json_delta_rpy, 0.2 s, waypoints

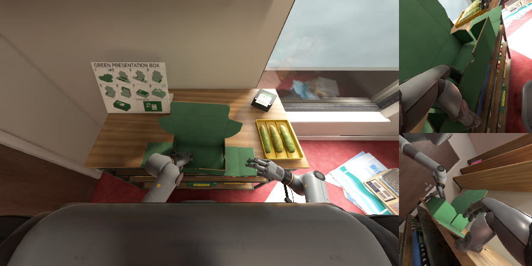R 320 -258 840, 38 73 -57, 28 50 82, 58, tips 17 9 124, 27 83 125, 6 84 125, -13 40 67. L 332 83 823, -2 9 -100, -73 68 8, 96, tips 18 8 122, 29 -106 123, 6 -107 125, -13 -40 67. Base. Head 0 58. Camera 116 -1 1491, 53 0 -85, 0 -100 0

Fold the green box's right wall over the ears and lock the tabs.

{"right": {"position": {"x": 4.2, "y": 14.3, "z": 46.9}, "rotation": {"roll": 0.0, "pitch": 0.0, "yaw": 4.0}, "thumb": {"thumb_x": 0.1, "thumb_y": 0.0, "thumb_z": 0.0}, "index": {"index_x": 0.1, "index_y": -0.3, "index_z": -0.1}, "middle": {"middle_x": 0.0, "middle_y": -0.1, "middle_z": 0.0}, "ring": {"ring_x": 0.0, "ring_y": -0.7, "ring_z": 0.1}}, "left": {"position": {"x": -2.7, "y": 3.3, "z": -11.0}, "rotation": {"roll": 1.5, "pitch": 2.5, "yaw": 0.0}, "thumb": {"thumb_x": 0.0, "thumb_y": 0.4, "thumb_z": -0.2}, "index": {"index_x": -0.1, "index_y": 0.0, "index_z": 0.1}, "middle": {"middle_x": 0.0, "middle_y": 3.1, "middle_z": 1.5}, "ring": {"ring_x": 0.2, "ring_y": 0.6, "ring_z": -0.4}}, "head": {"pan": 0.1, "tilt": 0.0}}
